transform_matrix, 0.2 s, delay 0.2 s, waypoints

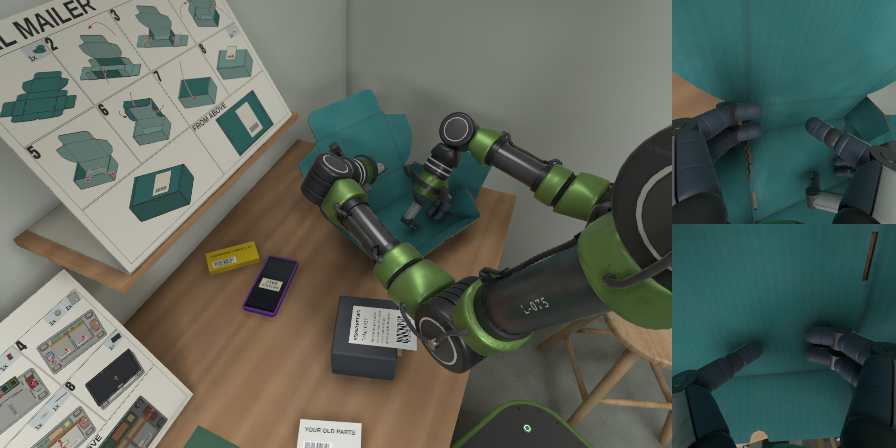R 559 -58 4, 1 -2 -100, 6 -100 2, 42, tips 0 -30 129, 12 29 130, -12 29 131. L 678 60 89, 49 -35 -80, -14 -94 32, 42, tips 0 30 130, 12 -29 131, -12 -29 131. Camera 62 541 740, 59 -41 -70, -58 -82 -1
right matrix: 0.998 0.058 0.008 0.559 0.058 -0.998 -0.020 -0.058 0.007 0.021 -1.000 0.004; gripper: 0.042; thumb: 0.000 -0.030 0.129; index: 0.012 0.029 0.130; middle: -0.012 0.029 0.131
left matrix: 0.862 -0.143 0.486 0.678 0.039 -0.937 -0.346 0.060 0.505 0.318 -0.803 0.089; gripper: 0.042; thumb: 0.000 0.030 0.130; index: 0.012 -0.029 0.131; middle: -0.012 -0.029 0.131

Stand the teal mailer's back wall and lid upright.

right matrix: 0.998 0.055 0.006 0.557 0.055 -0.997 -0.046 -0.059 0.004 0.046 -0.999 -0.008; gripper: 0.050; thumb: 0.000 -0.039 0.134; index: 0.012 0.028 0.130
left matrix: 0.867 -0.135 0.480 0.635 0.046 -0.937 -0.347 0.054 0.497 0.322 -0.806 0.079; gripper: 0.041; thumb: 0.000 0.030 0.129; middle: -0.012 -0.027 0.130
